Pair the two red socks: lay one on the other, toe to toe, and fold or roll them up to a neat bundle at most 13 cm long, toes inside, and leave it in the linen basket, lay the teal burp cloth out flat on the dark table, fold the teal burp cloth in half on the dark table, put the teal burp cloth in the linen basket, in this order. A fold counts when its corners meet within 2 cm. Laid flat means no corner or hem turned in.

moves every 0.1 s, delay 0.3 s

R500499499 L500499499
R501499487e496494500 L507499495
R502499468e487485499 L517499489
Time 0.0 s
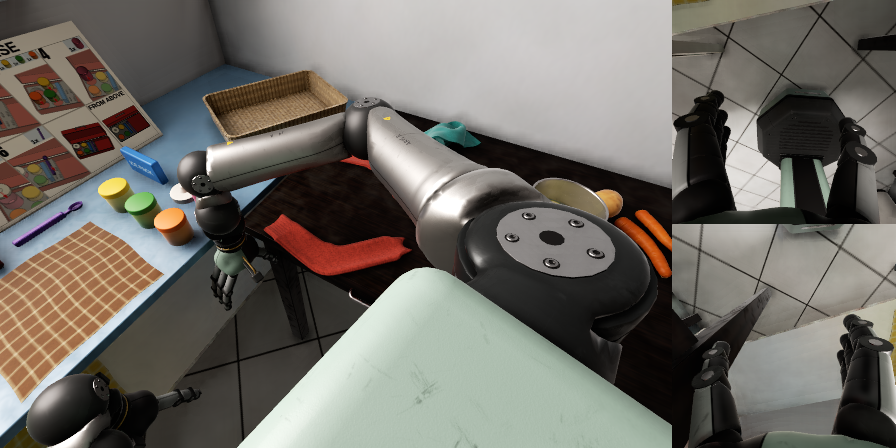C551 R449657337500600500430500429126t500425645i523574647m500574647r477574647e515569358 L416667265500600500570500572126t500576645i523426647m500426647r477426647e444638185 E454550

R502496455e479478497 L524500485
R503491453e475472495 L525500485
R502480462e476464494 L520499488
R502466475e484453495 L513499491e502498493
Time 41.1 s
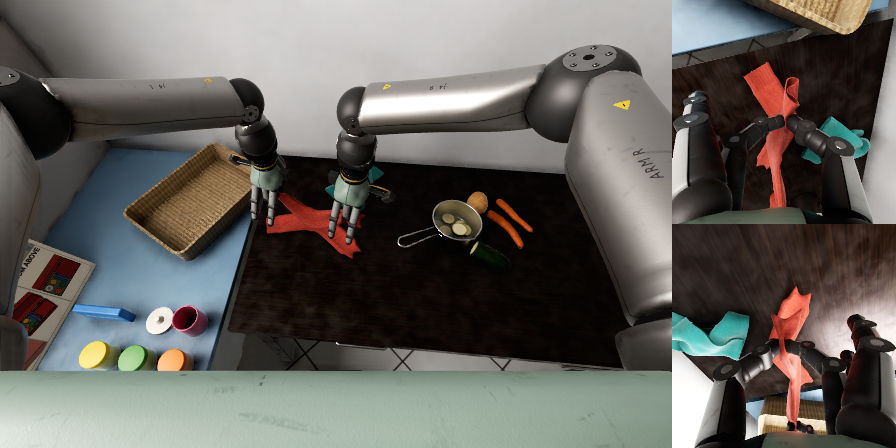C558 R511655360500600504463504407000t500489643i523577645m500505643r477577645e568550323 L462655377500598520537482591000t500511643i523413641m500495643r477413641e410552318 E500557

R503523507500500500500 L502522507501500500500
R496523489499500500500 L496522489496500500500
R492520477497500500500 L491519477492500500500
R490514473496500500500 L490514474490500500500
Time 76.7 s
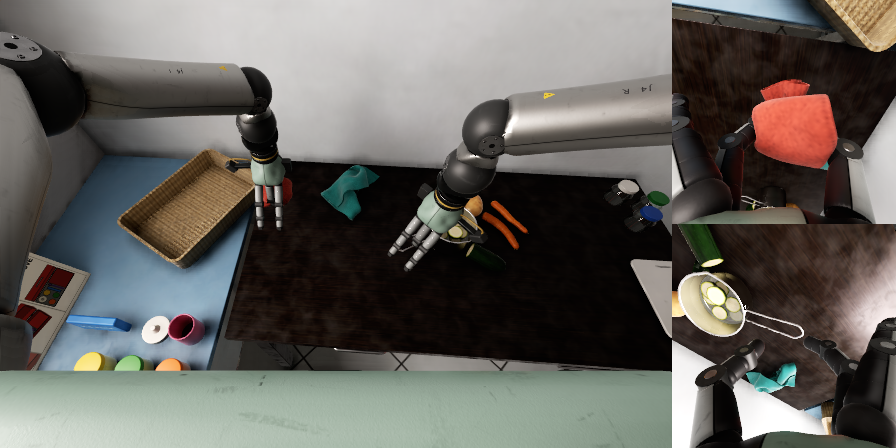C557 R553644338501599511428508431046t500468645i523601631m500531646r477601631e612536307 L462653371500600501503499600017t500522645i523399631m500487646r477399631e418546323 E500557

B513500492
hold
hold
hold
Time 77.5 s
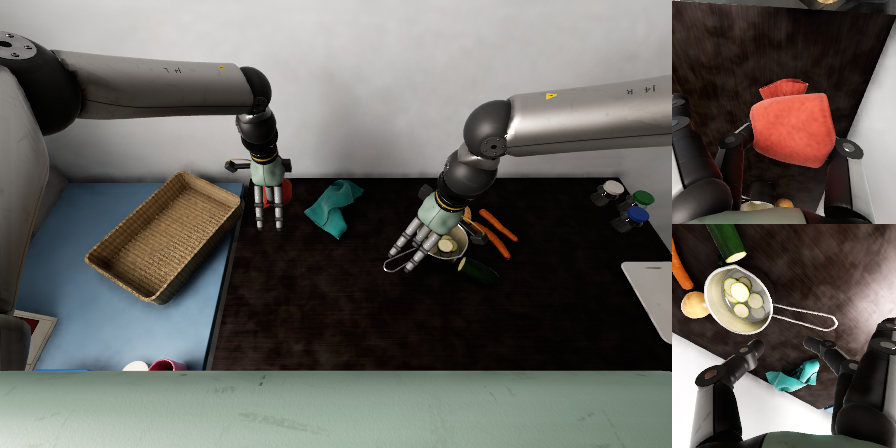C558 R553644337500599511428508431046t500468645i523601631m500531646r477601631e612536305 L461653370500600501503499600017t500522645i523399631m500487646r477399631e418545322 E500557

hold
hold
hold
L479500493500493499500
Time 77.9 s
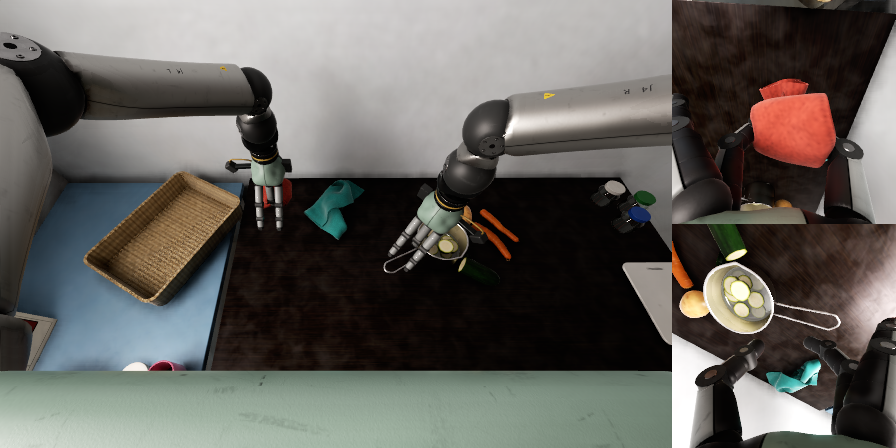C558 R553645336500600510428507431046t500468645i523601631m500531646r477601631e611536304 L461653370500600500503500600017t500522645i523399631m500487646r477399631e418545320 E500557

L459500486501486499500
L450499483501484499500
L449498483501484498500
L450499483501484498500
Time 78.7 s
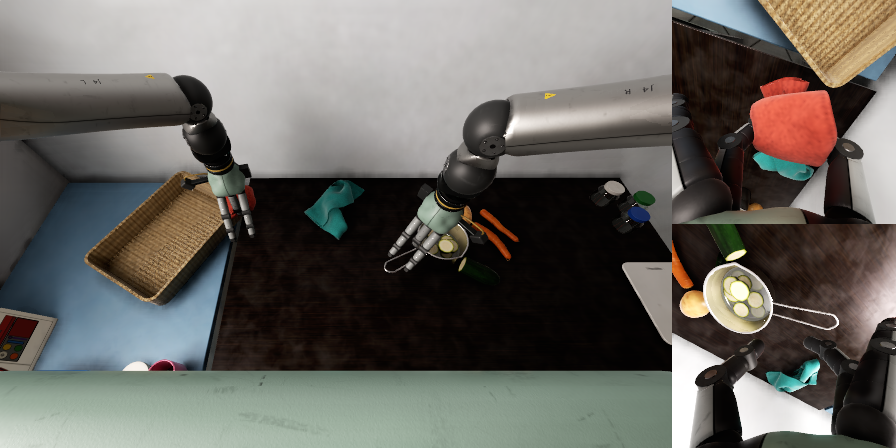C558 R553644336501599510428507431046t500468645i523601631m500531646r477601631e612536304 L437653362502600503474498597017t500522645i523399631m500487646r477399631e394546310 E500557

L452499483500484498500e473502472
L451500483500484499500e474504471
L452500484501484499500e477502471
L452502484501483499500
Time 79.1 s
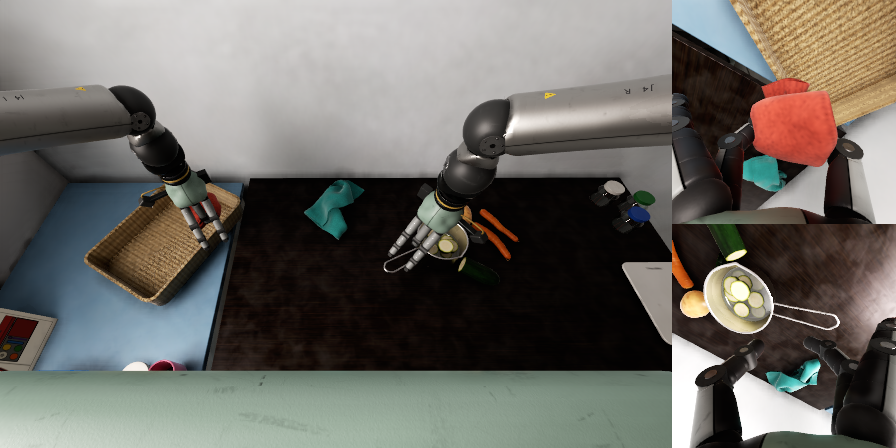C558 R553645336500599510428507431046t500468645i523601631m500531646r477601631e612536304 L416653356503600504451498587017t500522645i523399631m500487646r477399631e379545297 E500557

L454504484501484499500
L453508484501484499500
L454510484501485499500
L453512484500484499500
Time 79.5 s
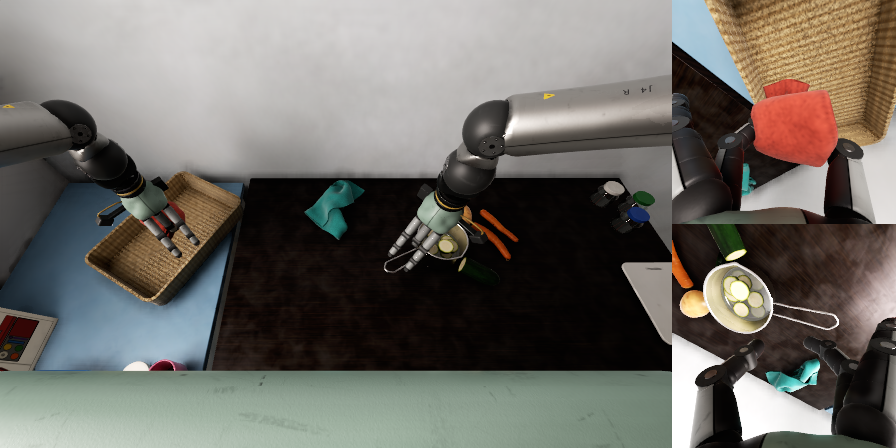C558 R553645337501599510428507431046t500468645i523601631m500531646r477601631e612536305 L395654349505600506431499573017t500522645i523399631m500487646r477399631e368547284 E500557

L459512486501486499500
L475507490501491500500
hold
hold
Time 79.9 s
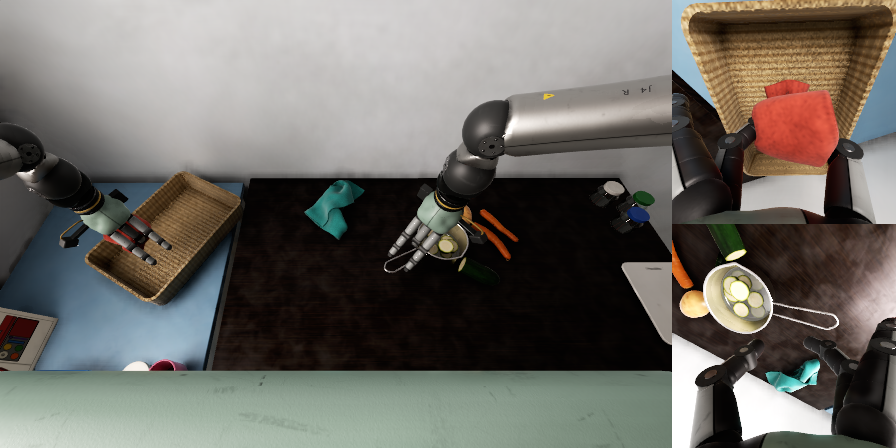C558 R553645337501599510428507431046t500468645i523601631m500531646r477601631e612536305 L374659343505600508416500554017t500522645i523399631m500487646r477399631e362550273 E500557

L502499500
hold
hold
hold
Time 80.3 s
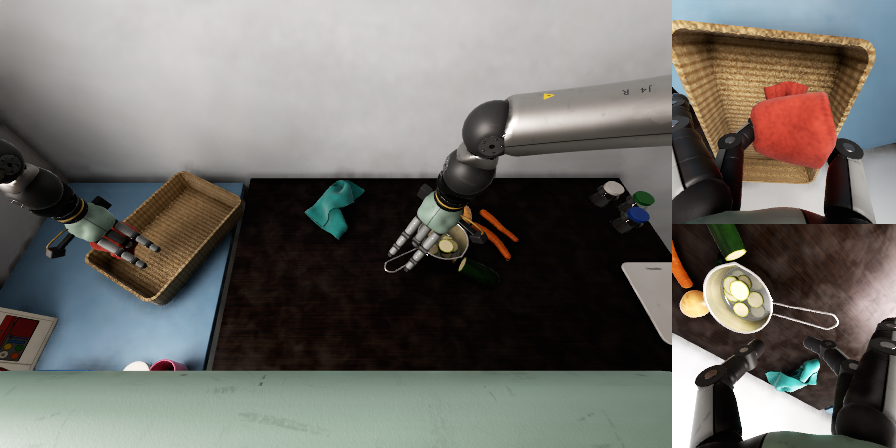C558 R553645337501599510428507431046t500468645i523601631m500531646r477601631e612536305 L367661341505599509412500547017t500522645i523399631m500487646r477399631e361551270 E500557

hold
hold
hold
hold
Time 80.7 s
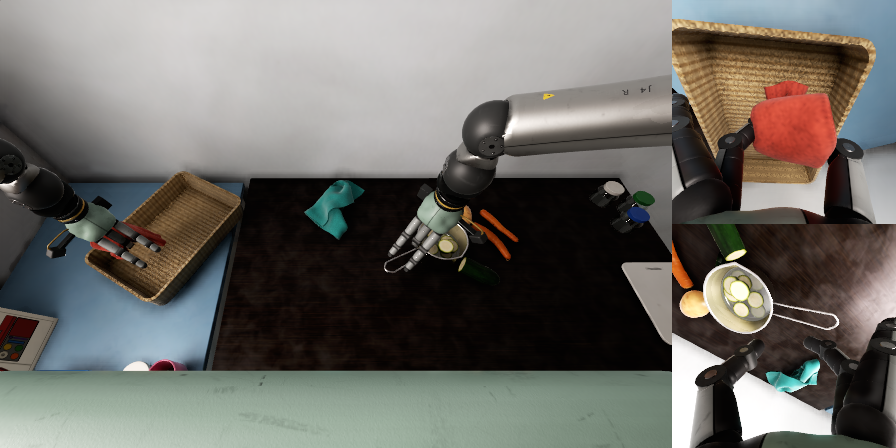C558 R553645337501599510428507431046t500468645i523601631m500531646r477601631e612536305 L367661341505599509412500547017t500522645i523399631m500487646r477399631e361551270 E500557

hold
hold
hold
hold
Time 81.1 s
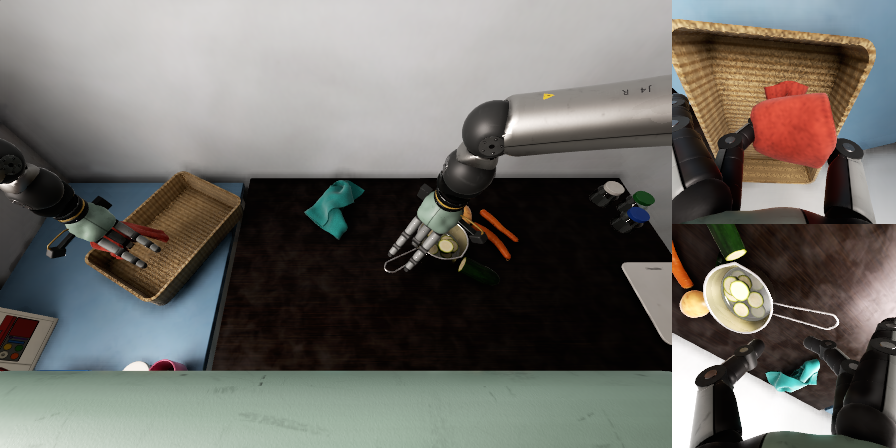C558 R553645337501599510428507431046t500468645i523601631m500531646r477601631e612536305 L367661341504599509412500547017t500522645i523399631m500487646r477399631e361551270 E500557

hold
hold
hold
hold
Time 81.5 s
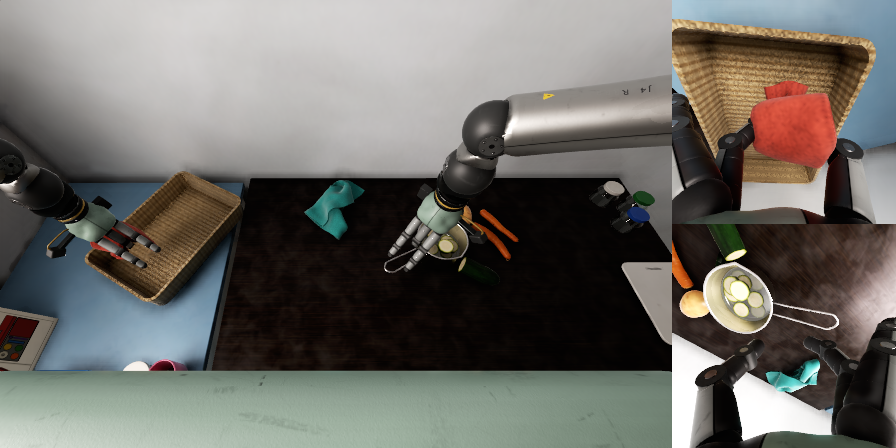C558 R553645337501599510428507431046t500468645i523601631m500531646r477601631e612536305 L367661341505599509412500547017t500522645i523399631m500487646r477399631e361551270 E500557

hold
hold
hold
hold
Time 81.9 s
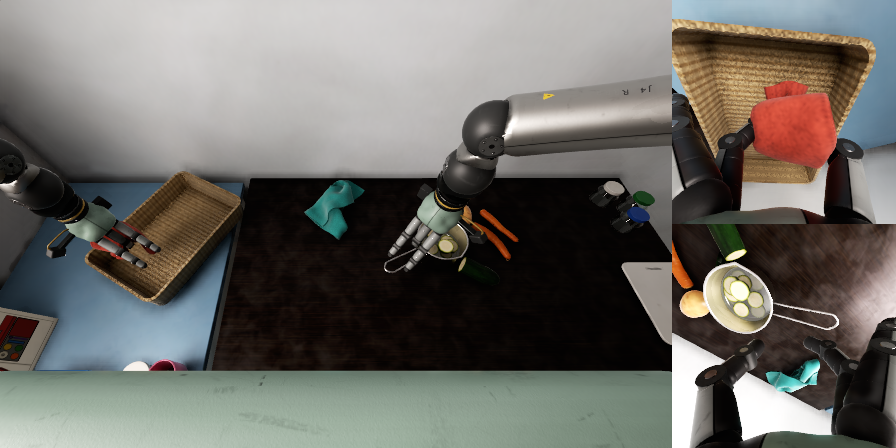C558 R553645337501599510428507431046t500468645i523601631m500531646r477601631e612536305 L367661341504599509412500547017t500522645i523399631m500487646r477399631e361551270 E500557

hold
hold
hold
hold
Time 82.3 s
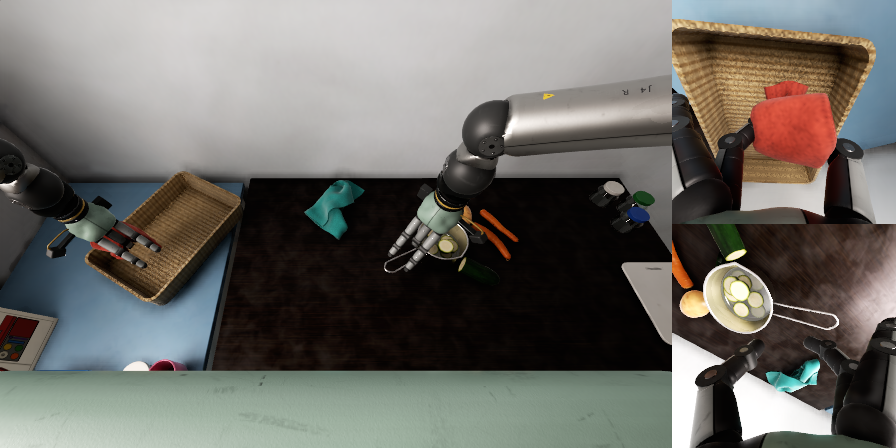C558 R553645337501599510428507431046t500468645i523601631m500531646r477601631e612536305 L367661341504599509412500547017t500522645i523399631m500487646r477399631e361551270 E500557

hold
hold
hold
hold
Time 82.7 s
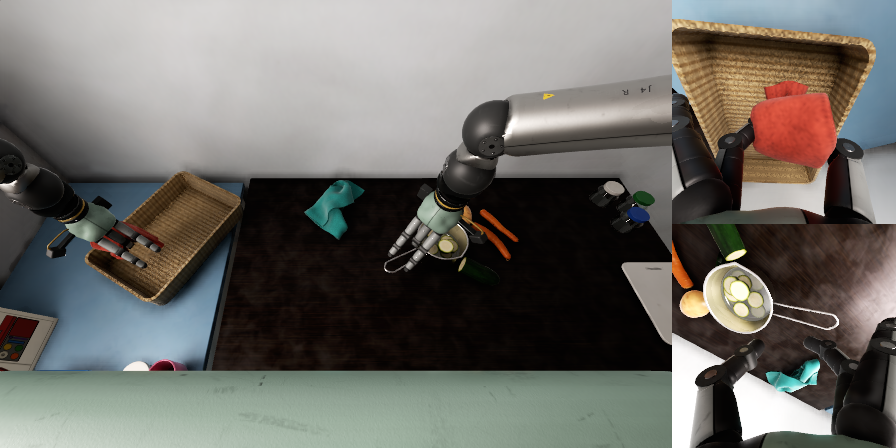C558 R553645337501599510428507431046t500468645i523601631m500531646r477601631e612536305 L367661341505599509412500547017t500522645i523399631m500487646r477399631e361551270 E500557

hold
hold
hold
hold
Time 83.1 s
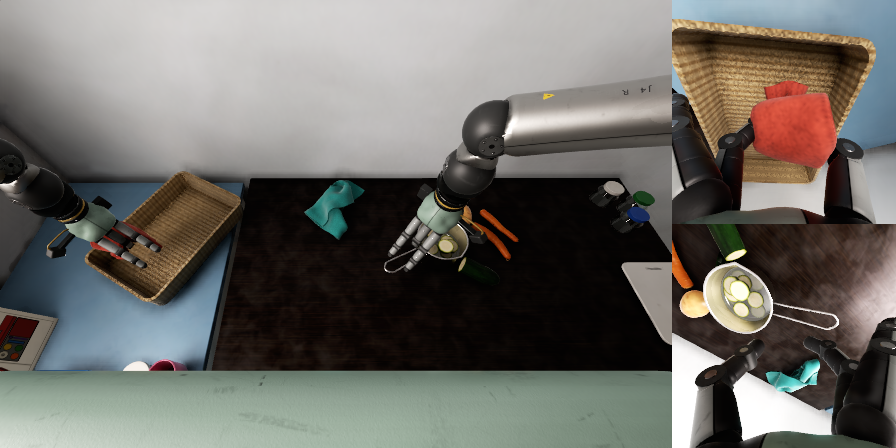C558 R553645337501599510428507431046t500468645i523601631m500531646r477601631e612536305 L367661341504599509412500547017t500522645i523399631m500487646r477399631e361551270 E500557

hold
hold
hold
hold
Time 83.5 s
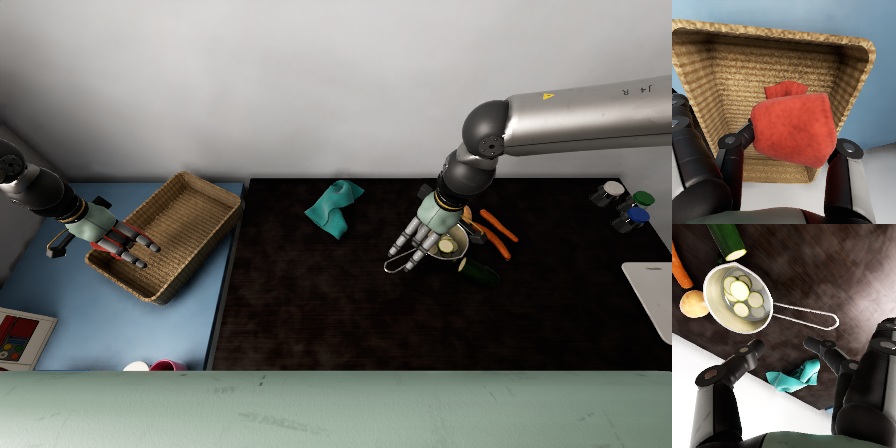C558 R553645337501599510428507431046t500468645i523601631m500531646r477601631e612536305 L367661341504599509412500547017t500522645i523399631m500487646r477399631e361551270 E500557

hold
hold
hold
hold
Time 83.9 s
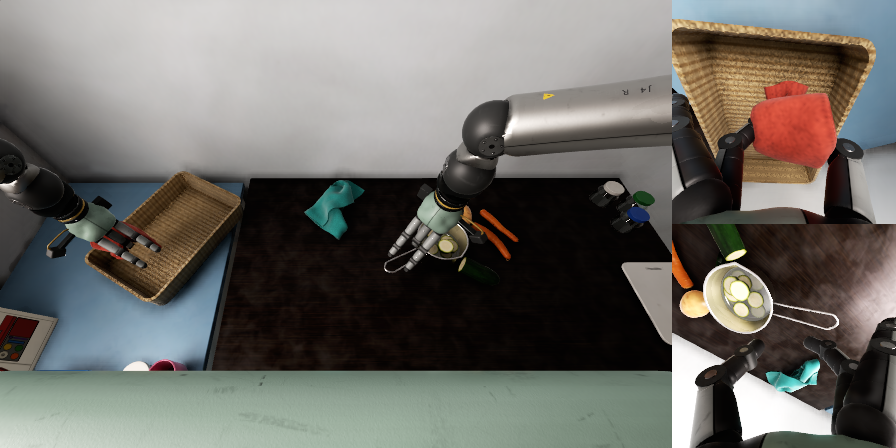C558 R553645337501599510428507431046t500468645i523601631m500531646r477601631e612536305 L367661341504599509412500547017t500522645i523399631m500487646r477399631e361551270 E500557

hold
L495500492
L490501486
L487501482
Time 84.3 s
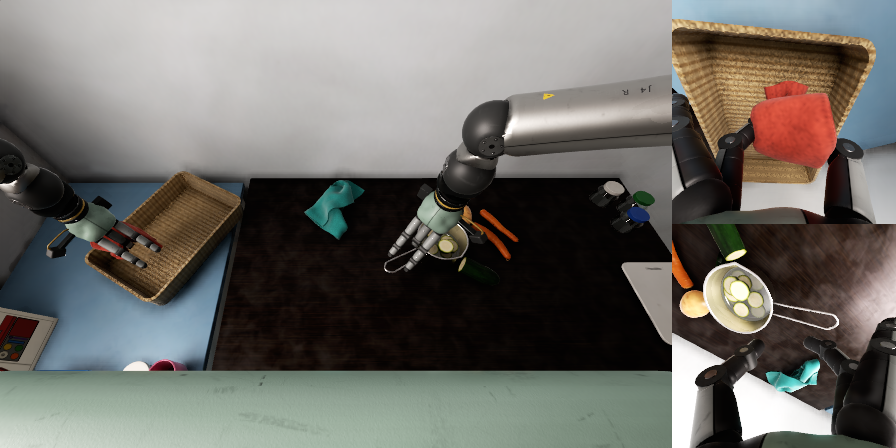C558 R553645337501599510428507431046t500468645i523601631m500531646r477601631e612536305 L367661341505599509412500547017t500522645i523399631m500487646r477399631e361551270 E500557

L488501483500501500500
L489503485
L491504487
L494505490
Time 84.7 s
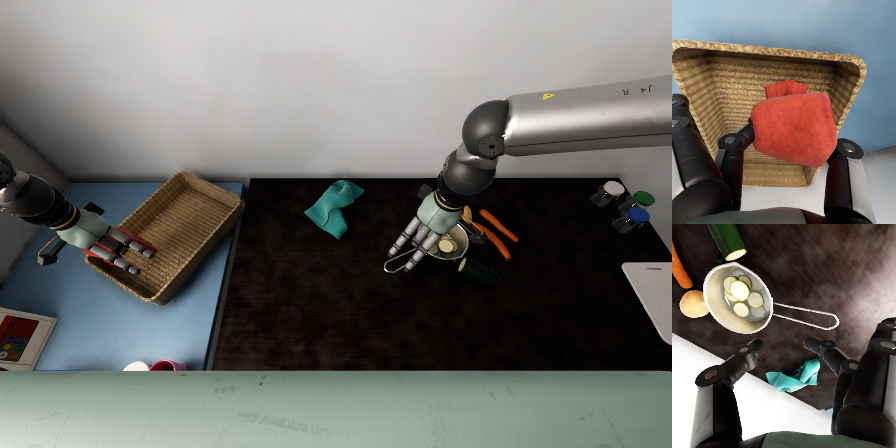C558 R553645337501599510428507431046t500468645i523601631m500531646r477601631e612536305 L363662336504599509412500547017t500522645i523399631m500487646r477399631e359552265 E500557

L497505494
L498506496500500500500
L500507497
L504510504
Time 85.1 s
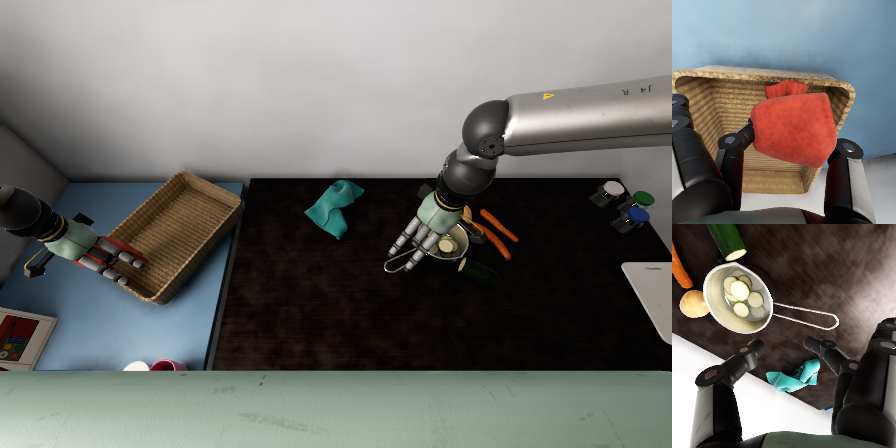C558 R553645337501599510428507431046t500468645i523601631m500531646r477601631e612536305 L359664331505600509412500548017t500522645i523399631m500487646r477399631e358552261 E500557

L508512512
L510514516
L511513517
L511513516
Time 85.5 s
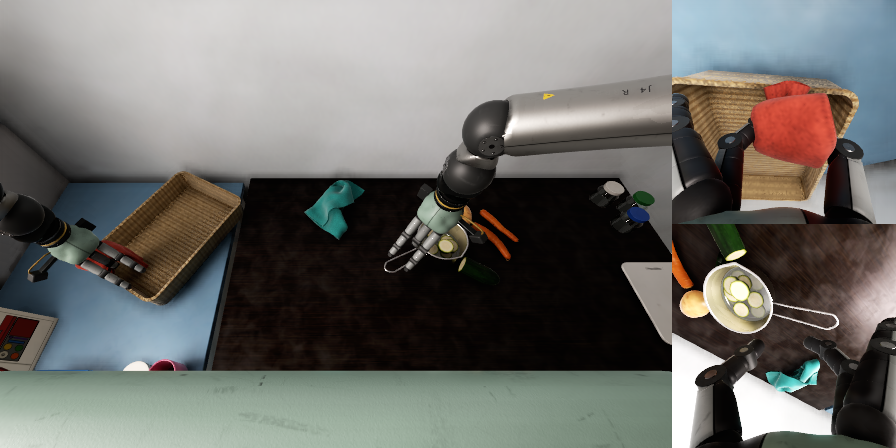C558 R553645337501599510428508431046t500468645i523601631m500531646r477601631e612536305 L359668331505599509412500548017t500522645i523399631m500487646r477399631e359554263 E500557

L510513515
L510513515
L510513516
L510513515
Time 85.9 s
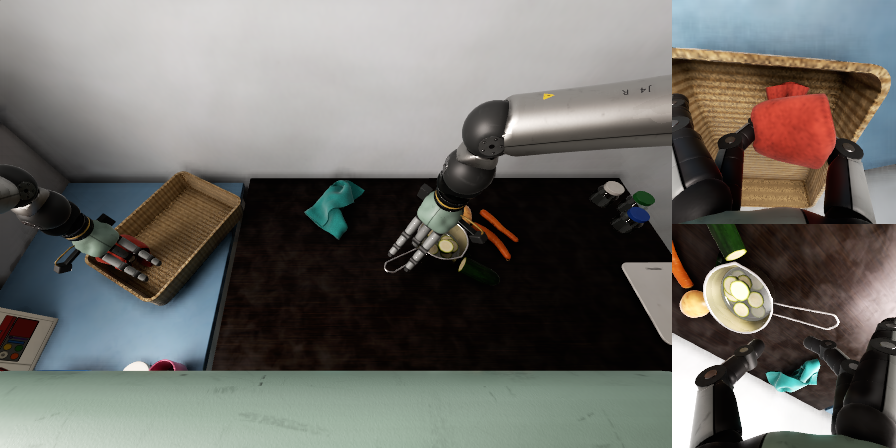C558 R553645337501599510428507431046t500468645i523601631m500531646r477601631e612536305 L363675339505600508412500548017t500522645i523399631m500487646r477399631e363556273 E500557

L509513514
L508512512
L506510510
L504506505
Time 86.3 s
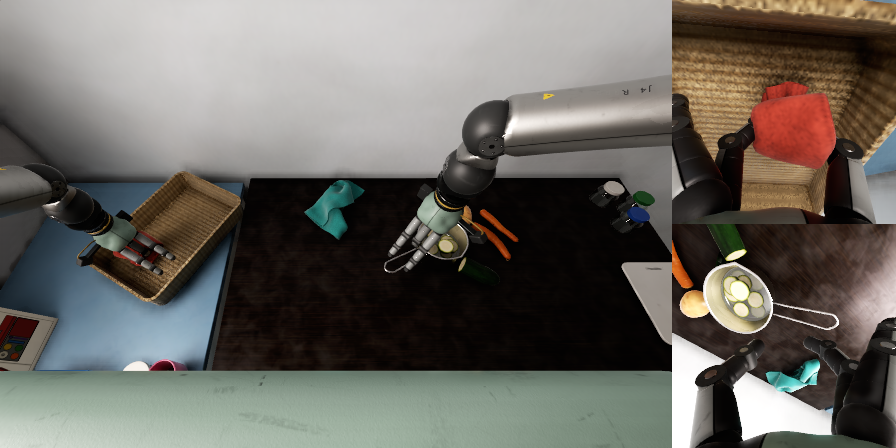C558 R553645337501599510428508431046t500468645i523601631m500531646r477601631e612536305 L367681346505600509412500548017t500522645i523399631m500487646r477399631e367561281 E500557

hold
hold
hold
hold
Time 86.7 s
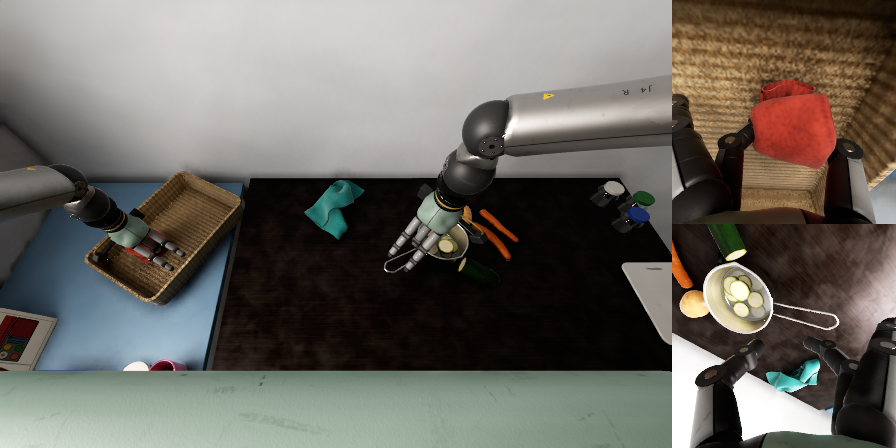C558 R553645336501599510428507431046t500468645i523601631m500531646r477601631e612536305 L369686350505600508412500548017t500522645i523399631m500487646r477399631e372564286 E500557

hold
L501498499
hold
L501498499
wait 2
R498500503501494498500t500501500i500501499m500499500r500502498 Lt500502501m500497501r500499499
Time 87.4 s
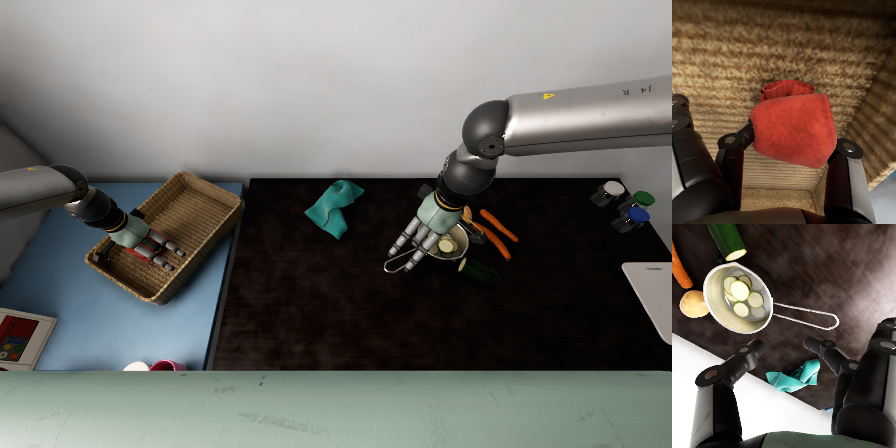C558 R553645337501599510428507431046t500468645i523601631m500531646r477601631e612536305 L370686350505600509412500548017t500522645i523399631m500487646r477399631e371564286 E500557

R496500507501488496500t500504499m500494499r500501499 Lt500511501i500499499m500485501
R495500509501486495500t500501500i500502498m500499500r500502498 Lt500521501i500498499m500473501
R495500509502486495500t500502500i500502498m500497500 Lt500523500m500472500r500498498
R496500509502486496500t500500501i500503497m500501501r500504496 L501499499i500499499
R496500508502486496500 Lm500490499
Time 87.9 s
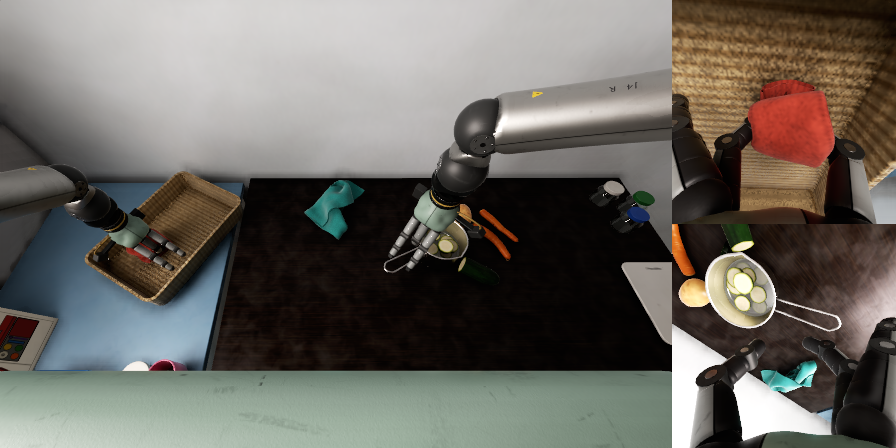C558 R552645339503599511437511423041t500469644i523600631m500528646r477600632e609536307 L369686350505600509412500548030t500527645i523399630m500479647r477399631e371564286 E500557

R495500509502485495500m500501500
R495500509502485495500r500503498 Lr500497497
R496500509502486495500
R496500509502486495500
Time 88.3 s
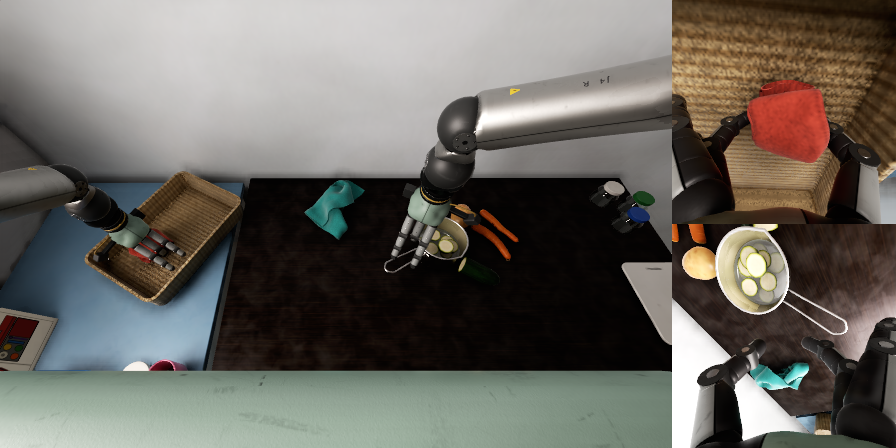C558 R550645343507599515456517412041t500469645i523600631m500529647r477600631e604535310 L370686350505600509412500548073t500546645i523398629m500455647r477399631e372564286 E500557

R496500508501486496500
R496500508501486496500e492508505
R496500508502487496500
R497501507502486495500
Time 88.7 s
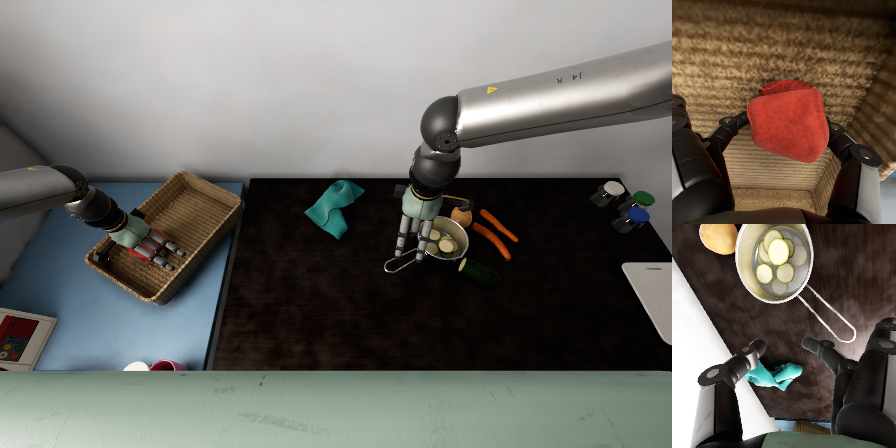C558 R548646348511598519478521405042t500469645i523600631m500529646r477602629e598534313 L370686350505600509412500548075t500547645i523398629m500454647r477399631e372564286 E500557

R496500507502485495500
R496500507502486496500
R497500507502487496500
R497500507502486495500 L501496499
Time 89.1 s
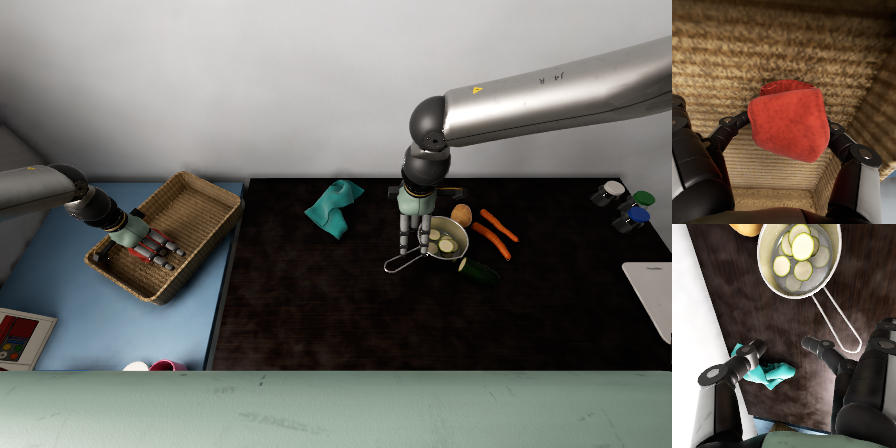C558 R546646352513596524501524403042t500469645i523600631m500529646r477602629e594535315 L370685350505600509412500548075t500547645i523397629m500454647r477399631e371564286 E500557

R494501511502485495500 L501482499
R492502515502485495500 L501467499
R492503516502485495500 L501460499
R493504515502485495500e491506504 L502459499
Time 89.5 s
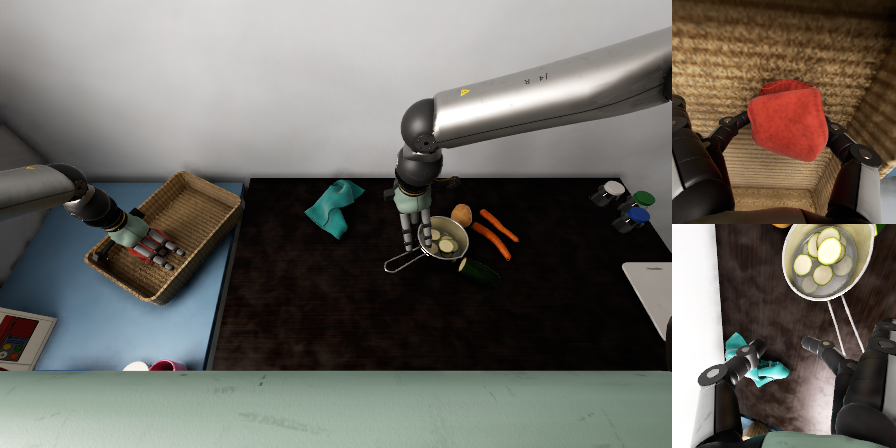C558 R544646356514595529523525406042t500469645i523600631m500529646r477602629e591534316 L370684350505600508412500548075t500547645i523398629m500454647r477399631e371564286 E500557

R493504516502484495500e494513504 L504462500
R492505517502484495500e492511504 L510466502t500499500m500501500r500498498
R492506517502485495500e488505504 L524473505501501500500t500495500m500505500
R492506515502486496500e488504504 L538483507502503499500t500492500m500508500
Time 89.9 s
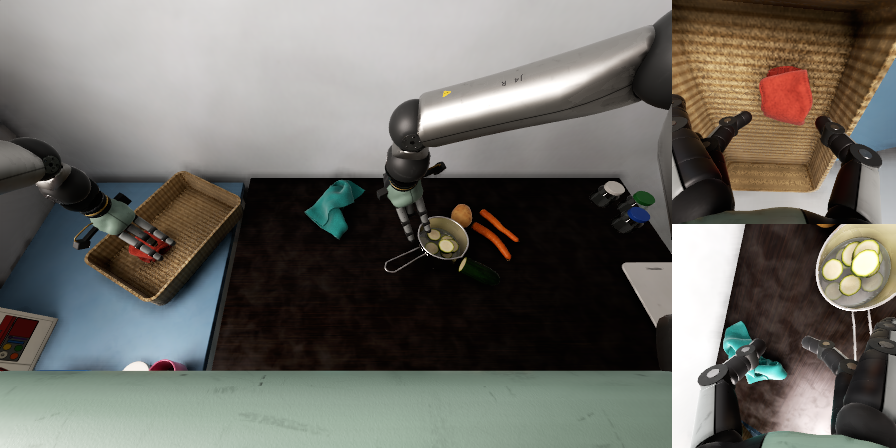C558 R540648363514593535546525415042t500469645i523600631m500529646r477602629e586535319 L370668350505599509412500548075t500547645i523397629m500454647r477399631e367556281 E500557

R492505513502487496500e495509502 L547491509502503499500t500489500m500510500
R494505513502487496500e498514502 L551496509502503499500t500499500m500503500
R495505515502488496500e495511502 L552498509502503499500t500490498i500503503m500515497r500499499
R493506515502488497500 L553498510503503499500t500498500i500500501m500502500r500497497e514499522
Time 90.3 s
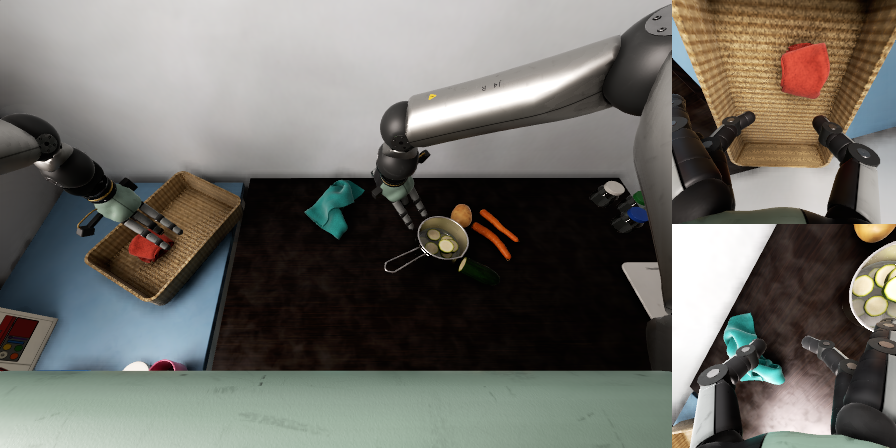C558 R536651371513591540566522428042t500469645i523600631m500529646r477602629e582539320 L382658353506599511414499550064t500542645i523397629m500460647r477400632e366552279 E500557

R492506514502488497500 L550498509503503500500t500495500m500502500r500497497
R492506514501488496500e492510502 L550499509503503499500t500493499i500501501m500509499r500498498
R493506514501488496500e495516503 L550501509502503499500t500499500i500499499m500500501r500497497
R493507515502488496500 L552501510503503499500t500500501m500498500r500497498
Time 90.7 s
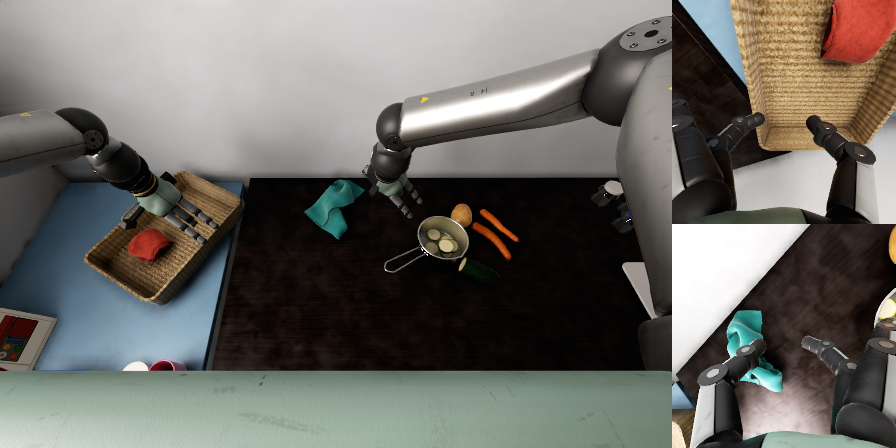C558 R532653378510589544580520443042t500469645i523600631m500529646r477602629e579543321 L404657358507599514416498554049t500536645i523398629m500468646r477401632e370551286 E500557

R494508514502488497500 L552502509503503499500t500502501m500495501
R494508514502488497500e494511502 L552504509503503499500t500501500m500498500r500496497
R494509513502489496500e495517501 L550505509503503500500
R494510513501489496500 L549506509502503500500
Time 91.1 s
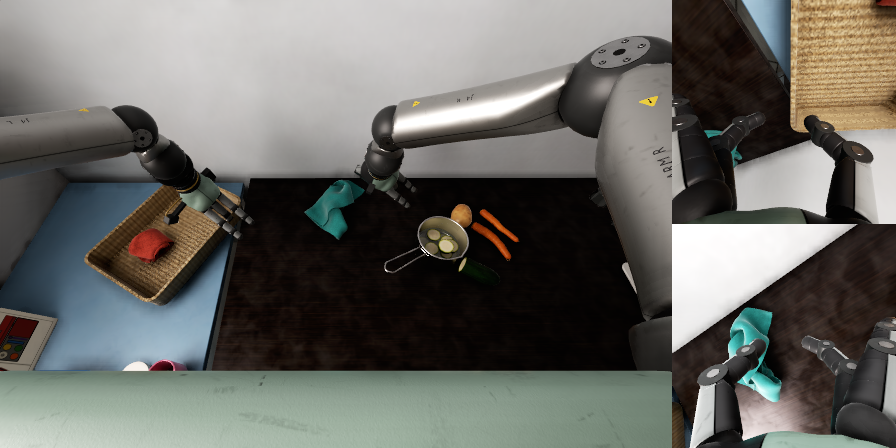C558 R529657385507588547590515459042t500469645i523600631m500529646r477602629e576547322 L426658362509598518418497558046t500534645i523399630m500469647r477400632e378552296 E500557

R493509513502489497500 L551507510502503499500
R494510513502489497500e492513501 L550509510503503499500e537510523
R494510512501489497500e494517500 L549510509503503499500e538509521
R494511512501489497500e491517500 L550509509503503499500
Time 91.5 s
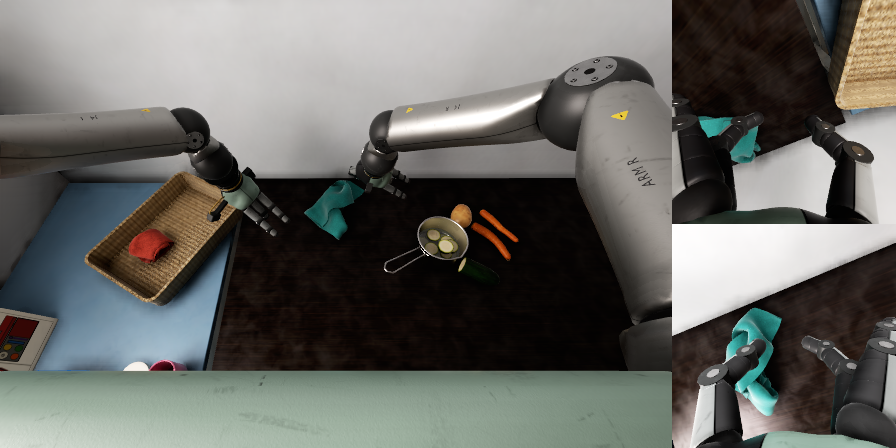C558 R525662392504587550596510475042t500469645i523600631m500529646r477602629e573552322 L448662367510597520421495561048t500534645i523399630m500468647r477399630e390556307 E500557

R494510513502489497500e492515499 L551509509503503499500r500498498
R494511512502489496500e490518499 L551510508503502499500
R494510512502489496500e488516499 L549510509503502500500
R494509511501490497500 L545510508503503500500
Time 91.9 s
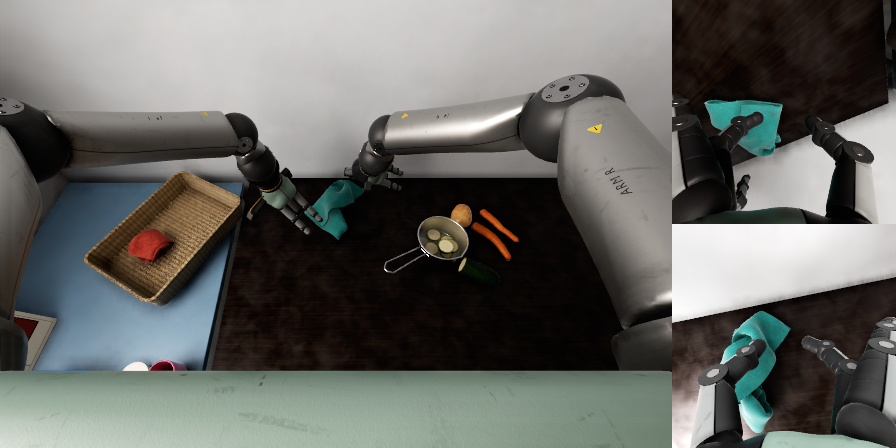C558 R522666398500586551600505492042t500469645i523600631m500529646r477602629e570557322 L470666371513596523424494564048t500534645i523399630m500468647r477399631e405560315 E500557

R497505506501494499500 L527505504
L509501500
hold
hold
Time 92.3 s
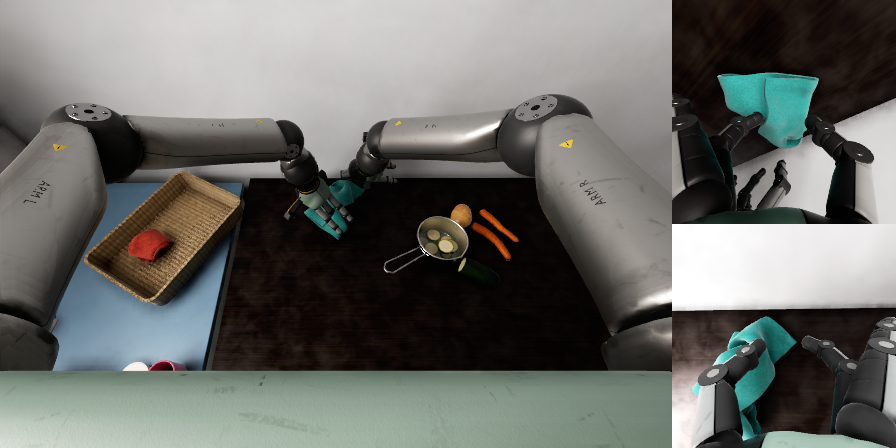C558 R519671403496585552600500508042t500469645i523600631m500529646r477602629e565563322 L490671375514595526426492567048t500534645i523399630m500468647r477399631e424565320 E500557

R500499499
hold
hold
L499499499
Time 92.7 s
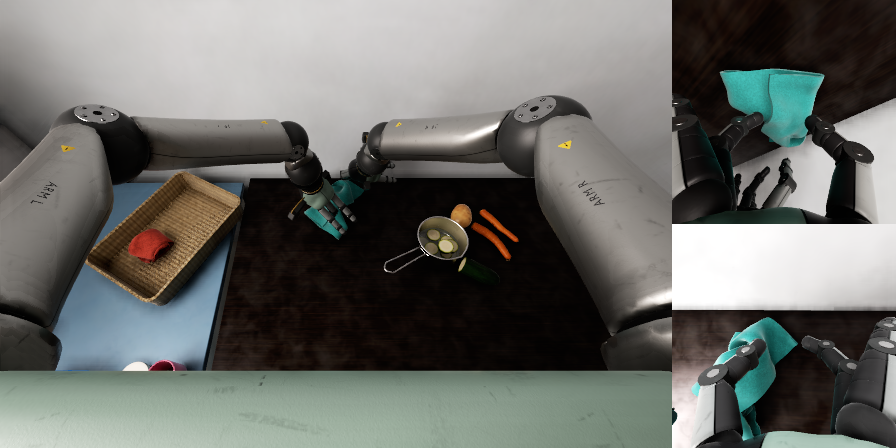C558 R520671403495585553600500508042t500469645i523600631m500529646r477603629e566564322 L491671375514595527426492567048t500534645i523399630m500468647r477399631e426566321 E500557

hold
L499499499
hold
hold
R501510499501503499500e494516497 L501507499
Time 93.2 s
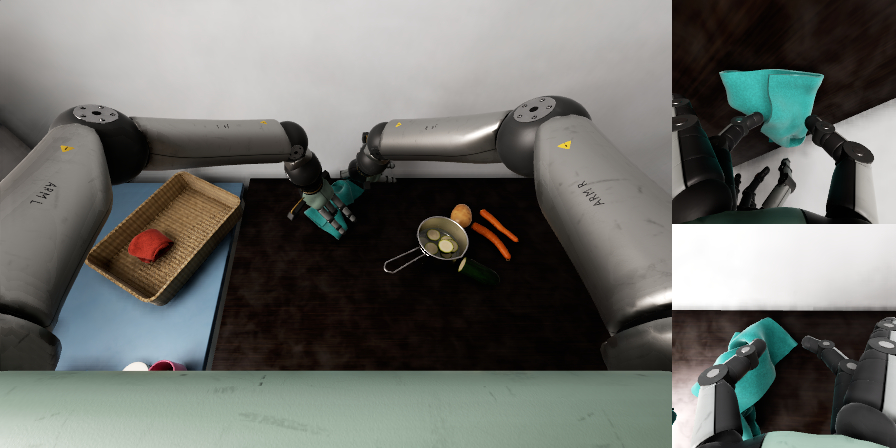C558 R519671403495585553600500508042t500469645i523600631m500529646r477603629e566564322 L491671375514595527426492567048t500534645i523399630m500468647r477399631e425566321 E500557

R501521500502505499500e491528494 L503515499
R501527499503505500500 L503519499500501499500
R502523500503505500500 L503517500501501499500
R501519499502503500500 L501515499
R500514499 L501513499
